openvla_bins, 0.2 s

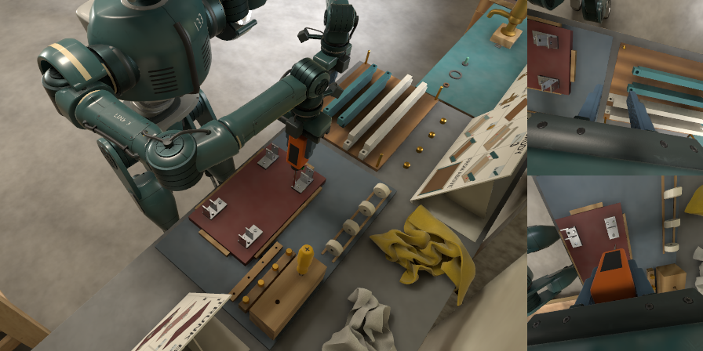R 85 -66 963, -2 58 81, 76 53 -37, 42. L 170 -244 1132, -4 60 80, 65 -59 47, 40. Base. Camera 963, 2 -59 -81

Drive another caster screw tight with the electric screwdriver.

135 121 133 128 129 129 70 128 128 128 128 128 128 92 128 128 128
